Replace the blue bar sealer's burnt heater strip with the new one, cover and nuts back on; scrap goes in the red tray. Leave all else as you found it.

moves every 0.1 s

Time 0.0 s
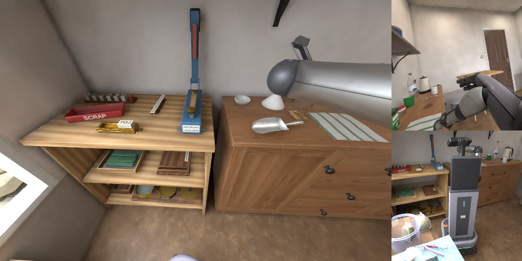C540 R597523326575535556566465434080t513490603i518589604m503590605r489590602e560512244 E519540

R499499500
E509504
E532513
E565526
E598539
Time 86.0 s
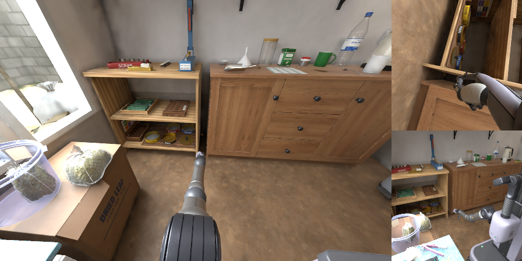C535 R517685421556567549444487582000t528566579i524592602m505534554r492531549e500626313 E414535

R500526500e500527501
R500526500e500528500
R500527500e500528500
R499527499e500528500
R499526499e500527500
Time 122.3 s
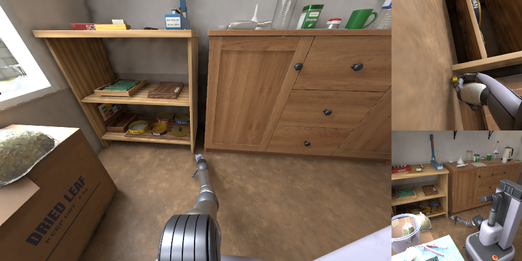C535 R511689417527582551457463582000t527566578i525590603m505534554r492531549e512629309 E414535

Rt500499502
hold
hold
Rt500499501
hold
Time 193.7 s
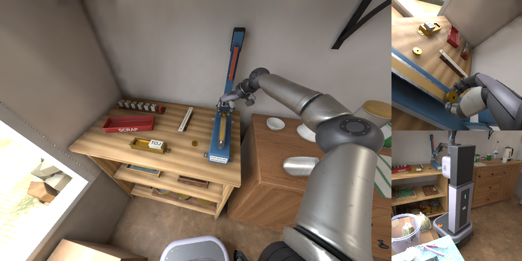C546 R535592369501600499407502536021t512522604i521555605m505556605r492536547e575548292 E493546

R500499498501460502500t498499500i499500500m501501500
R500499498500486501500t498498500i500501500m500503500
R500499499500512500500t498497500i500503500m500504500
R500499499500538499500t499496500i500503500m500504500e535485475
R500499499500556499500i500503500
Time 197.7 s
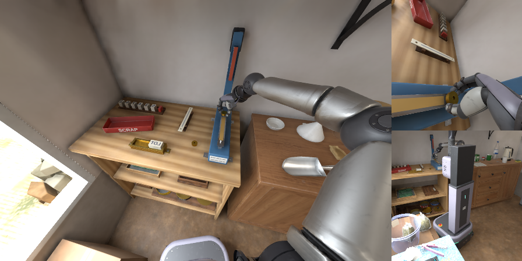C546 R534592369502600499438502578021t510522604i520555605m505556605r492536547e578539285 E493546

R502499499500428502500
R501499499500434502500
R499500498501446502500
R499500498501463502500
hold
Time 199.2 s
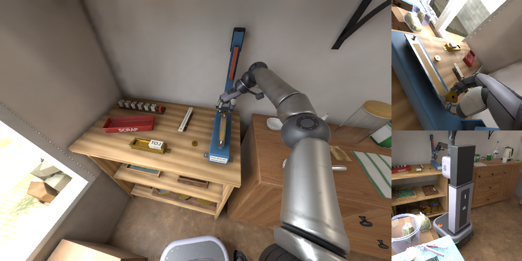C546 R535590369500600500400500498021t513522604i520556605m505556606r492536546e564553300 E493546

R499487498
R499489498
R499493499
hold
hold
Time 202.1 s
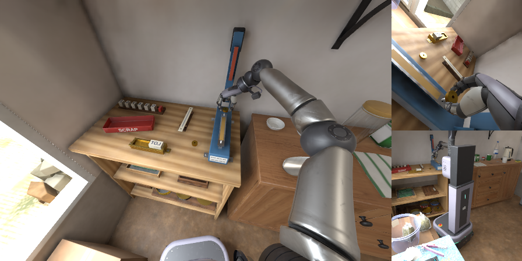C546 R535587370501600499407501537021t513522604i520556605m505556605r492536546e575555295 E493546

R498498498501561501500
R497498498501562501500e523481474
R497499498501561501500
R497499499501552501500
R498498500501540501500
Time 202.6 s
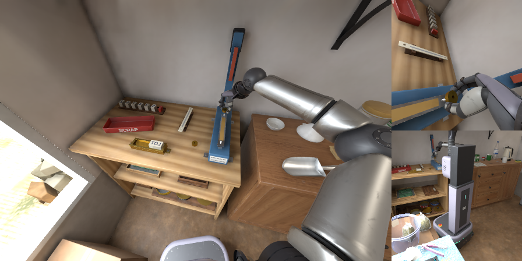C546 R535587369501600500464501593021t513522604i520556605m505556605r492536546e584547285 E493546

R496499500501527501500
R492499500501518501500
R484501499500515500500e489494506
R477501500500516500500
R470503500500519500500
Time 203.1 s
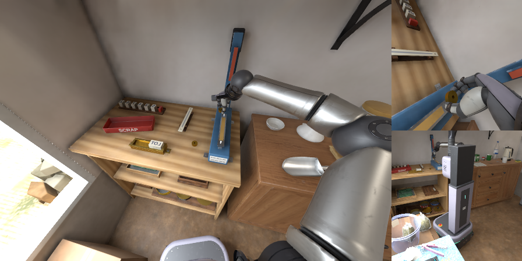C546 R530587370500600500490500600021t513522604i520556605m505556605r492536546e580543286 E493546

R466503500500521500500
R465507500500522500500
R465513500500522500500
R464521500500523500500
R465528500500523500500
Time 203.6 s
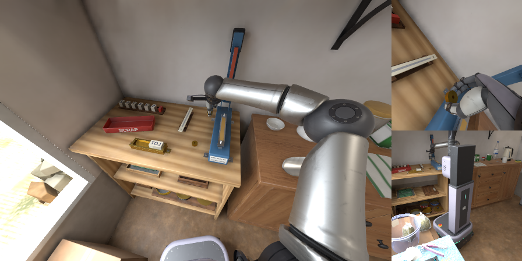C546 R516593370500600499521501598021t513522604i520556605m505556605r492536546e566538293 E493546

R468533500501523500500e459508519
R473537500501522500500
R482538500501520500500i499495499m500495499
R489536500500518500500
R494530499500513500500
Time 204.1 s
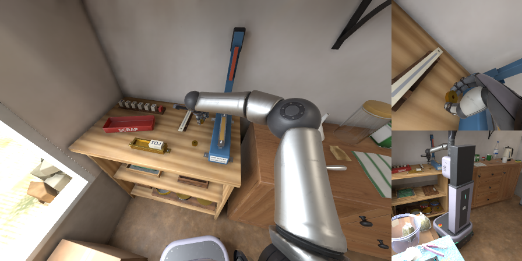C546 R508607370500600500548500588022t513522604i520556605m506556606r492536546e552542299 E493546

R497524499500509500500
R499516499500505500500
R500510499t500506499i499496499m500496499
R500506499t500502500i500499500m500499500
R499504499t500499500i500501500m500501500
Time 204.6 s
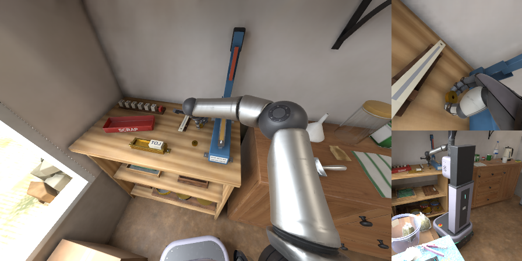C546 R507613370500600500554500584023t512521605i520556605m506557606r492536546e548545301 E493546

R499504499t500498500i500502500m500502500
R499504499t500497500i500504500m500504500
R500503499t500496500i500505500m500505500
Rt500495500i500505500m500508500r500499504
Rt501494500m500508500r500497505
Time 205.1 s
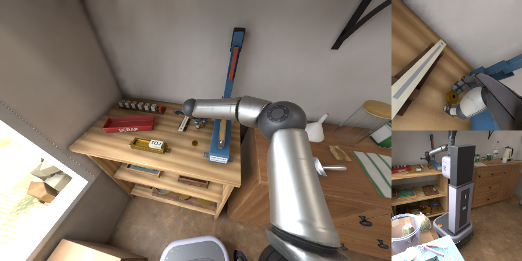C546 R507614371500600500554500584031t512518604i520562605m506561605r492536548e548545302 E493546

Rt501494500i500503500m500507500r500498506
Rt501494500m500505500r500499505
Ri499503500r500500504
R499500499t500495500i499504500m499503500
R500496499
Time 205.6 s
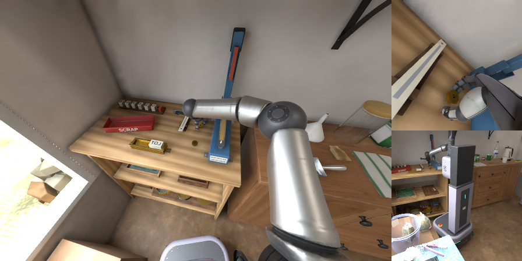C546 R507614370500600500554500584041t513512604i519564605m505567605r492534555e548545302 E493546

R500488499500501500500i500504501r500500501
R502477498500503500500t500502500i500501500m500501500e503492497
R504464495500507500500t500508500i500497500m501497500r500500499e504487494
R507454492500512500500t500504500i500498500r499500500e503482491
R509449489500516499500t500503500i500498500m500498500r499500500e501479489
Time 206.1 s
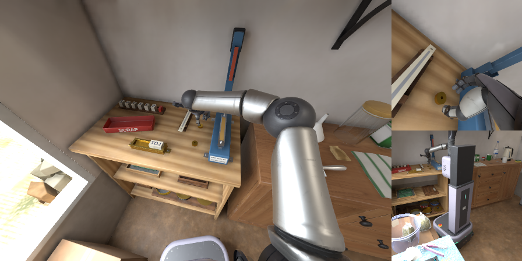C546 R509603369500600500561500579037t513515604i519565605m505566605r491534555e549542300 E493546

R511450487500519499500t500499500i501500500m500499500r500500501e499480489
R512458486500520499500
R514470486500521499500
R514482485500522499500
R515491485500523499500
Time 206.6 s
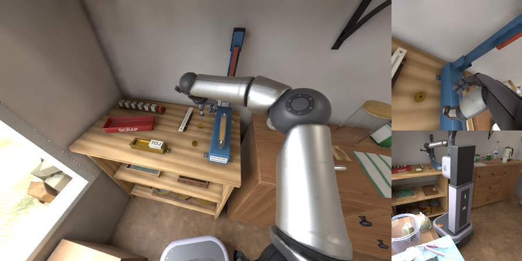C546 R515589364501600500581500559038t513514604i520564605m505565605r492534556e548535296 E493546

R515496484500524499500
R515498485501524499500
R515498485501524499500e501500500
R515498485500524499500e501499499
R515498484500524499500e499496498
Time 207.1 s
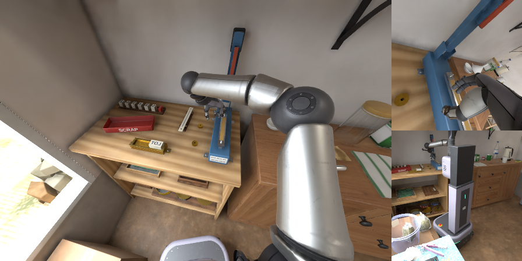C546 R521589358501600500596499528038t513514604i520564605m505565605r492534556e548534295 E493546

R515499484500523499500e495492495
R514499484500523499500e494490494
R515498484500523499500e493490493
R515499485500523499500e493490494
R514500486500522499500e493491494
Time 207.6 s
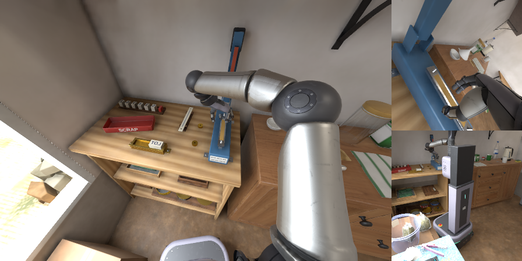C546 R527588352503600499600497496038t513514604i520564605m505565605r492534556e546530293 E493546

R512504488500519500500e493492495
R509509490500515500500e494496497
R506514493500510500500
R503517496
R501515498
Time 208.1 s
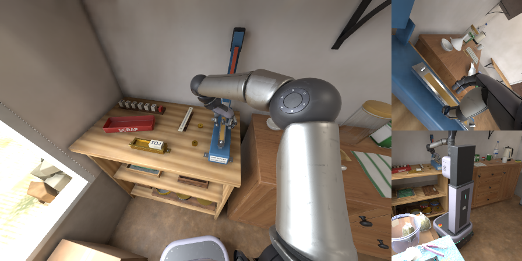C546 R531593349502600499598497479038t513514604i520564605m505565605r492534556e544529292 E493546

R500511499
R499506499
hold
hold
hold
Rt500508500i500492500m500492500
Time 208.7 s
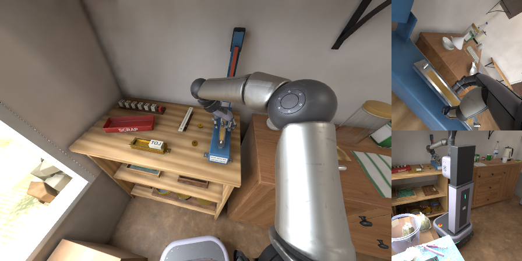C546 R531595349503600499598497479038t513514604i520564605m505565605r492534556e544529293 E493546

Rt500511500i500489500m500489500
Rt500501500i499499500m500499500
Rt500506499i499498500m500498500r500500499
Rt501509498i499497499m500498499r500500497
Rt501513497i499493498m500494498
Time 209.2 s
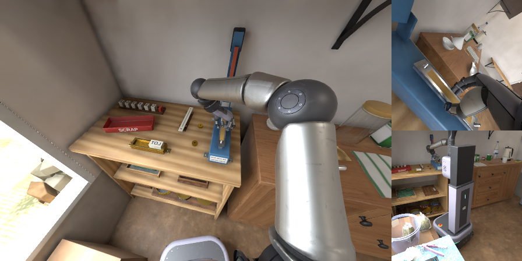C546 R531595349502600499598497479023t513522604i520558605m505558605r492534554e544529293 E493546

Rm500495499
Ri500494499r500500498
R500498499r500500498
R499495499r500500498
R499491499r500500498
R499487499
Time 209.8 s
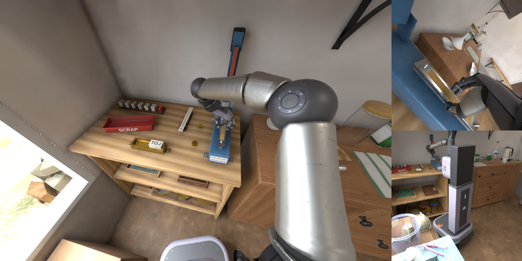C546 R531594348503600499598497479022t513523604i520557605m506557605r492534551e544529293 E493546

R500483499r500500498
R500481499e495491493
R500480499e493490493
R499481499t501510498i499493499m500496499r500501498
R499487499t500505499i499497499m500497499
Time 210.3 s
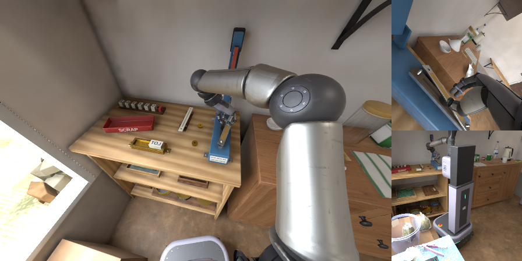C546 R531588349502600499598497479008t514532602i520552604m505554604r492534549e542526290 E493546

R499492499t499493503i500502501m500500501r500500507
Rt499495502i500501501
Rt499493502i501503501r500500506
Rr500500503
Rr500500501
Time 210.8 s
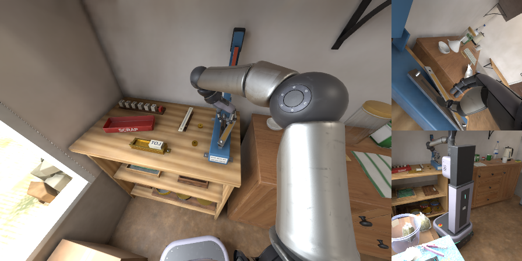C546 R531586348503600499598497479014t513526604i520553605m505553605r492534555e542525290 E493546

hold
hold
hold
hold
hold
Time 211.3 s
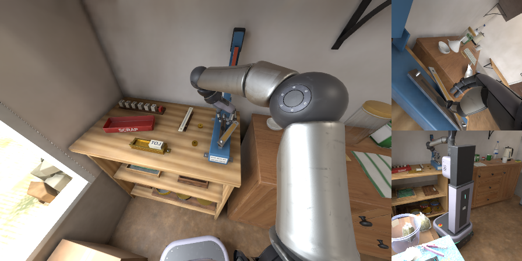C546 R531586348503600499598497479015t513526604i520554605m505553605r492534556e542525290 E493546

hold
hold
hold
hold
hold
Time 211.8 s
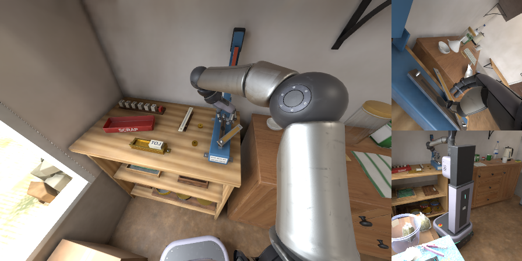C546 R531586348503600499598497479015t513526604i520554605m505553605r492534556e542525290 E493546

hold
hold
hold
R501499498500502501500t500494500i500505500m500506500
R504499497500505503500t500488500i500511500m500511500
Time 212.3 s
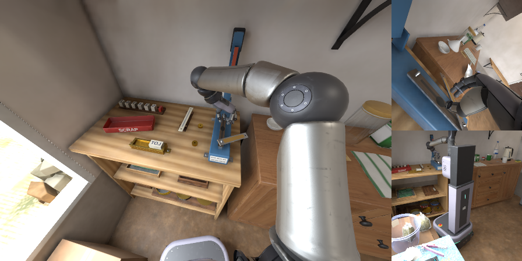C546 R531586348502600499597498478020t512523604i520556605m505556605r492534556e542525290 E493546

R508499496499509506500
R512500495498513508500
R515500493498516510500e512498497
R516501492498518511500
R517500492498519512500
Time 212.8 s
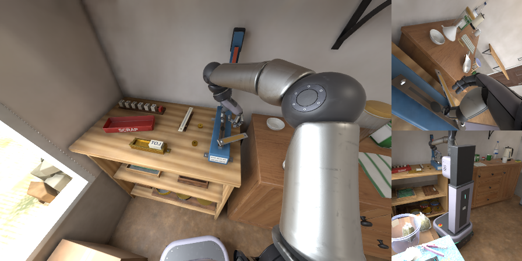C546 R536586346489599497591509459038t512514604i520565605m505564605r492534556e547525289 E493546

R517500492498519512500
R518502492498519512500
R517503492498519512500e518500495
R518506491498520512500e519500495
R517508491498520512500
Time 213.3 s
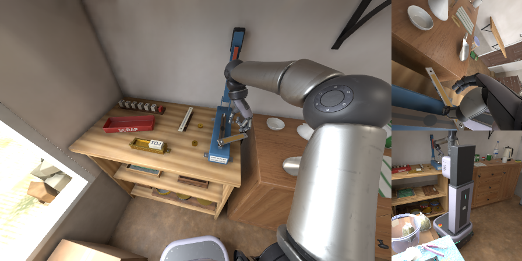C546 R543588343472596500573522436038t512514604i520565605m505564605r492534556e555525287 E493546

R517510491498520512500
R517512491497519512500
R517512491497518512500
R515511492498517511500
R512509493499514509500
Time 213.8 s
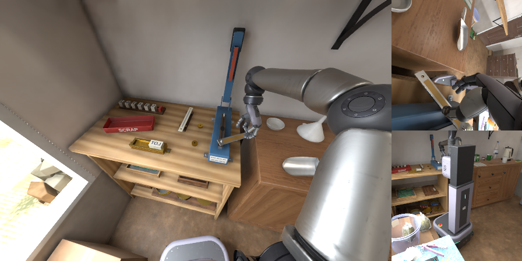C546 R549592340457590506550530419038t512514604i520565605m505564605r492534556e565528285 E493546

R508506495499510506500
hold
R501501498
R500500499500501500500
hold
hold
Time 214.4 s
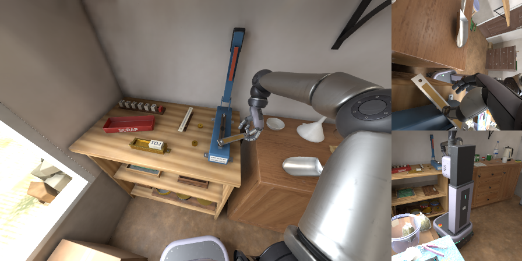C546 R551594339454588509543531415038t512514604i520565605m505564605r492534556e569529284 E493546

hold
R498502500
R496506500
R493512501
R490516501t500502500
R489517502t500501500e499508507
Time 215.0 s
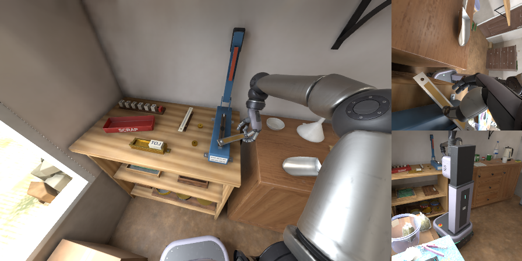C546 R549597340454588509543531415038t512514604i520565605m505564605r492534556e568529285 E493546

R490517501
R492514501
R493511500
R495507500
R496505500
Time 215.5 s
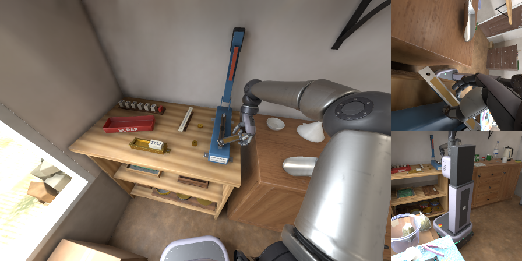C546 R546603340454588509543531415037t513515604i520565605m505564605r492534556e568532287 E493546

hold
hold
hold
hold
Rt500508500i500492500m500492500
Rt500502500i500499500m500499500
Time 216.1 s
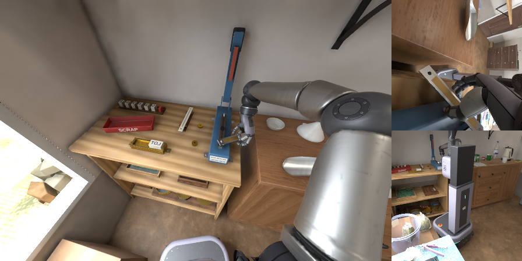C546 R546603341454588509543531415031t513518604i520561605m505561605r492534556e567532288 E493546

Rt500506500i500497500m500498500r500500499
Ri500495500m500495500r500499500
Ri500495500m500495500r500499500
Rt500503500i500495500r500500501
Rt500501500i500499500m499500500
Rt500505499i499498499m500499499r500501499
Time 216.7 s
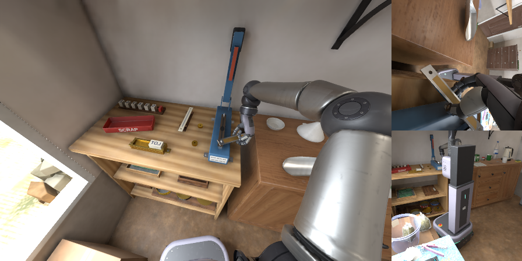C546 R546603341454588509543531415024t513521604i520557605m505557605r492534556e567532288 E493546

Rt501509498i499496499m500496499r500500497
Rt501511497m500495498
Ri500495499
Rt501510498i500494499m500495499r500500498
Rr500500498
Rr500500498
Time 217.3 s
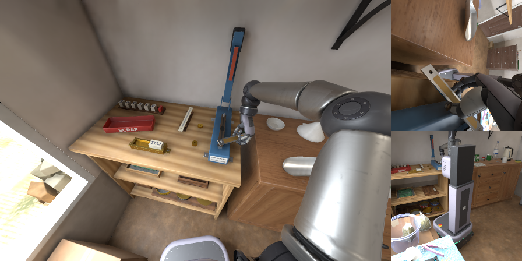C546 R546603341454588509543531415022t513522604i520557605m506557605r492534551e567532288 E493546

hold
Rr500500498
hold
R498498500500498498500
R498496502501497496500r500501498
R497494504502494493500
R496491506502492491500
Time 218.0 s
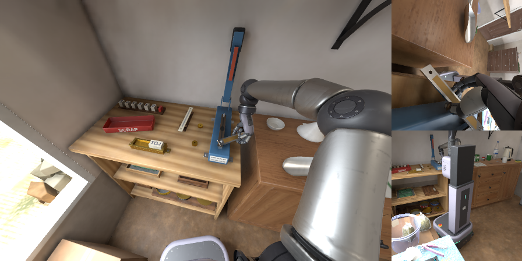C546 R545603341458590508548530417022t513522604i520557605m506557605r492535548e565531288 E493546

R495490507502490489500
R494489508502488487500m499495498r500501499
R493488508502487486500
R491487509503485484500
R490486509503485483500
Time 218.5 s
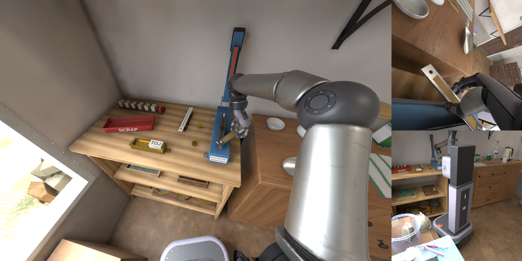C546 R544598345475597505567521428022t513522604i520557605m505556605r492536547e556529290 E493546

R488486509503484482500
R487487508503484482500
R486487508503483482500e471496501
R485488508503483483500
R484489507503482484500
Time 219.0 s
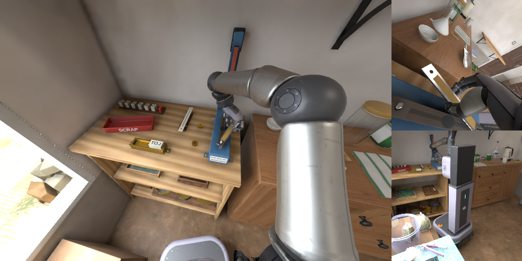C546 R539594349498600505585504447022t513522604i520557605m505556605r492536547e543527291 E493546

R482491507504480487500
R481492506504479491500
R481494505504478495500
R482496504503479498500
R485498503502482499500
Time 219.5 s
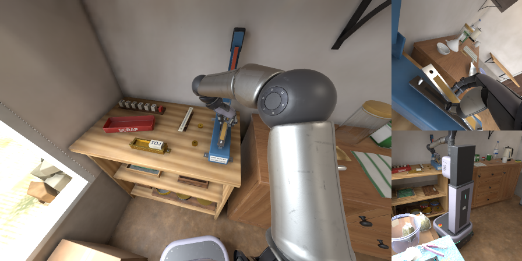C546 R533591352506599511596497474022t513522604i520557605m505556605r492536547e536524288 E493546

R488499502501486500500
R492499501500491500500e502498499
hold
hold
hold
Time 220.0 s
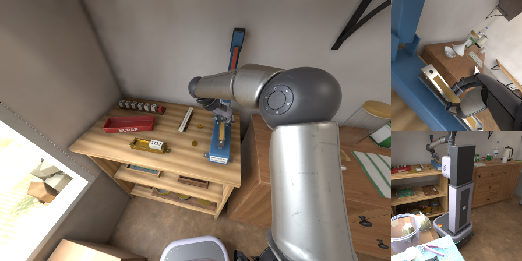C546 R530592352505599512599497484022t513522604i520557605m505556605r492536547e536523287 E493546

hold
R500498499499500500500
R500497500498500500500
R500495501495500501500
R500494501493500502500
R500493501491500502500
R500492501490500502500
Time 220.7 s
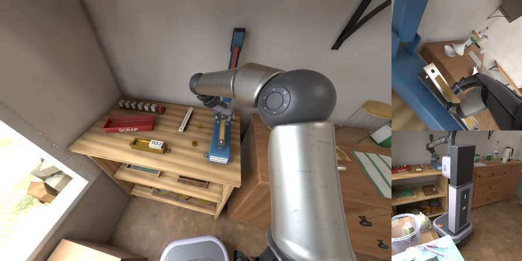C546 R530590352503600505599498484022t513522604i520556605m505556605r492536547e536524289 E493546

R500493501491500501500
R499494501493500501500
hold
R500497501498500500500
hold
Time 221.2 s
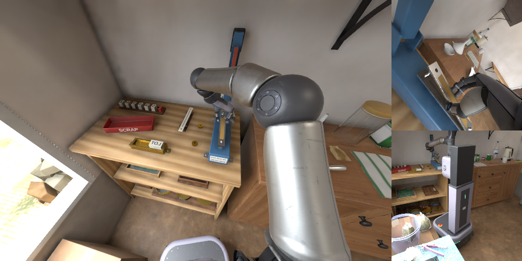C546 R530588353502600496599498484021t512522604i520557606m505555604r492536547e536527291 E493546

Rt502512497i499492498m500497500r500501500
R500499500
hold
hold
R500500500502501500500
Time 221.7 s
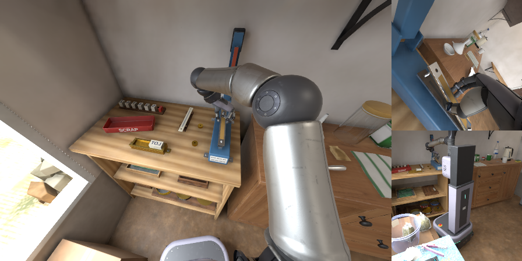C546 R530588353502600495599497484020t511522604i520557606m505554605r492536547e536527291 E493546

R501501500503502499500
R502503500505502499500
R502504499506502499500
R502504499507503499500t504512497
R502504498507503499500t502509498m500496499
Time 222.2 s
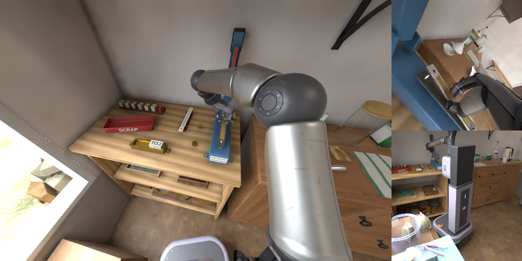C546 R531590353503600501598498481015t512526604i520555605m505552604r492536547e536526290 E493546

R502504499507503498500
R502504499506502498500
R501503499505502499500
R500502499t499493502i500503501m501504501r500498506
R500501499502501500500
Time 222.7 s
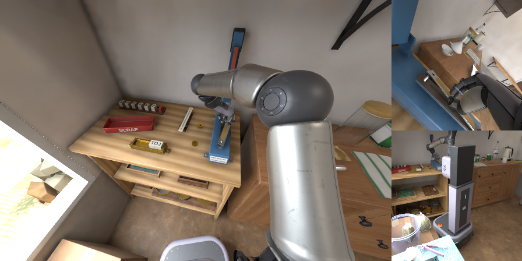C546 R532591353505599509597498478004t514533602i519550604m505550604r492536548e536524289 E493546

Rr500499506
Rr500499504
R499499499
hold
Rt500496500i500505500m500504500
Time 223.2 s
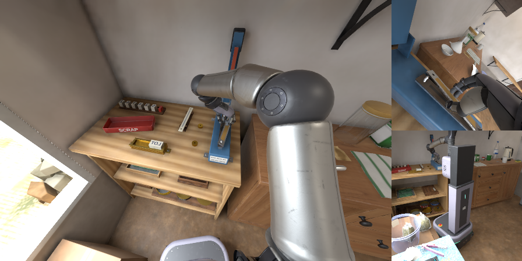C546 R532592353505599510597498477016t513525604i520553605m506554605r492534555e536524289 E493546

R501499498500501503500t500490500i500510500m500510500
R502499496500502506500
R505499493499504511500
R507499490499505516500e531496494
R509499489498506519500i500501500e537496493
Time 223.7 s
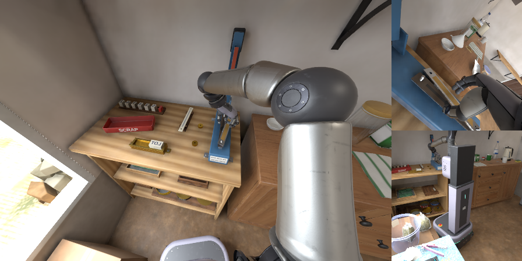C546 R533591351492599509596510473035t512516604i520563605m506563605r492534555e541523287 E493546

R509499489498506520500e539497492
R508501489498506520500
R505503491499506518500t500501500
R502506494499505515500i500499500m500499500
R499508497499504511500
